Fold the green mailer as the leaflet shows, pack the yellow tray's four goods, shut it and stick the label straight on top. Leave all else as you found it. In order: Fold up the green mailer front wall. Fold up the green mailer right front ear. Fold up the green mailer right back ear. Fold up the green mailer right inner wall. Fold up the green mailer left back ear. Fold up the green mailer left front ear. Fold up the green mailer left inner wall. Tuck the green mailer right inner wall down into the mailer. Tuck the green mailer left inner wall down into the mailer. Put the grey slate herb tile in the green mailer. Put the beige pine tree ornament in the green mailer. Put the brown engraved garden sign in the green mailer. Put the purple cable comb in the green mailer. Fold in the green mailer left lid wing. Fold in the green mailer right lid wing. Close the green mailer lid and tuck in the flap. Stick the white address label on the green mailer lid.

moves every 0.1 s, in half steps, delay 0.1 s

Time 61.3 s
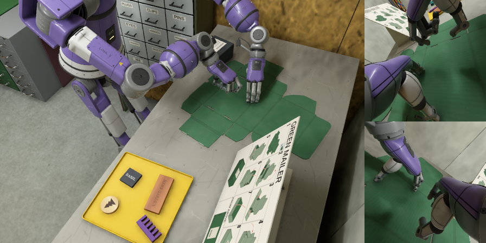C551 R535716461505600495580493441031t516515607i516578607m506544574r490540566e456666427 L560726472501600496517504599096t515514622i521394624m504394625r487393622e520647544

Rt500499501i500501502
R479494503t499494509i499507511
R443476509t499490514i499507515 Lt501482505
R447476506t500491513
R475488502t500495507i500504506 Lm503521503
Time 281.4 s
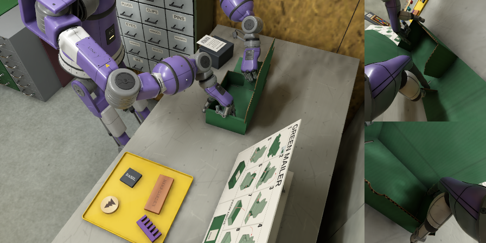C551 R524718433486597481591505458071t515488623i516606624m506544574r490540566e450655406 L562721482531595491540496592000t502459621i518454623m507455563r490457556e519642558

R502510495500504500500
R503502499503502497500r499500500
R505496502508504497500
R508492502513504495500
R510488502519504493500r499500499e489494486
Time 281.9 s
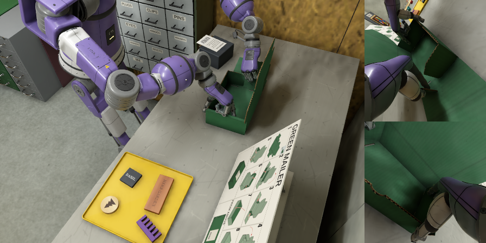C551 R525717433488598483591504459068t515490623i516606624m508541572r489540567e449655406 L562721482531595491540496592000t502459621i518454622m507455563r490457556e519642558

R512492503520504494500e489496486
R513498506518504495500r500500499e491500491
R511502505511502496500m499501502r501500500
R507502503t501501500m498501502
Rt502501500m498502502r501501501
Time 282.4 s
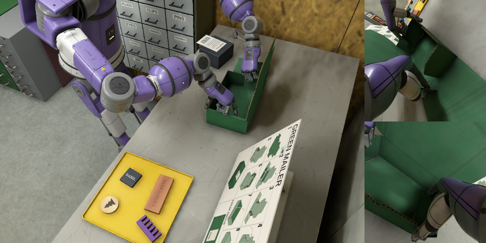C551 R526715435494600496590504458067t514491623i516606624m509541571r489540565e446655403 L562721482531595491540496592000t502459621i518454623m507455563r490457556e519642558

Rm498502502
Rt502500500r501500500
Rt502501500
Rt502501501
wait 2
Rt501501500
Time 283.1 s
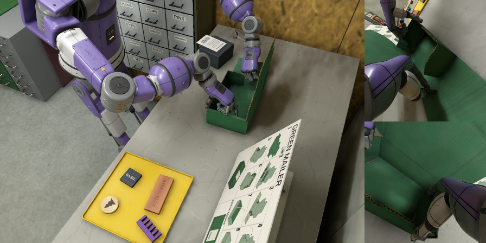C551 R527715435494600497590504458069t516491623i516606624m506544574r490540566e447655403 L563721482531595491540496592000t502459621i518454623m507455563r490457556e519642558

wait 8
Rt500501500
hold
hold
hold
hold
hold
Rt501501501
hold
hold
Rt501501500
hold
Rt500501500
Rt500501500
hold
hold
Rt500501500
hold
hold
hold
hold
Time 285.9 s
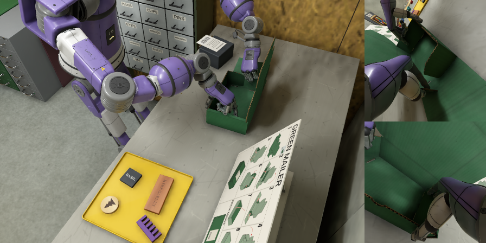C551 R527715435494600497590504457067t515492623i516606624m506544574r490540566e447655403 L563721482531595491540496592000t502459621i518454622m507455563r490457556e519642558

hold
hold
hold
Rt501500500
hold
